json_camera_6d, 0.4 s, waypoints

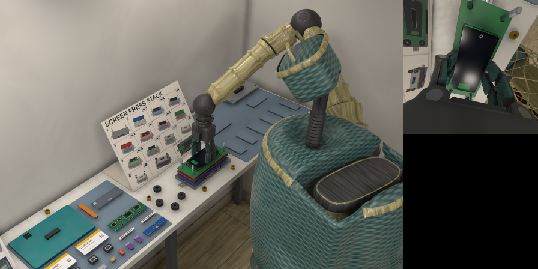R 6 77 1958, -1 81 59, 76 39 -52, 62. Base. Camera 1306, 1 -81 -59
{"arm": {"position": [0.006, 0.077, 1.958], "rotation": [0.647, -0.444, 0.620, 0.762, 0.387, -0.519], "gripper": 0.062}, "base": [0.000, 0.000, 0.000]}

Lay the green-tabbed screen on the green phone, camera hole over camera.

{"arm": {"position": [0.007, 0.081, 1.962], "rotation": [0.647, -0.444, 0.620, 0.762, 0.387, -0.519], "gripper": 0.050}, "base": [0.000, 0.000, -0.001]}
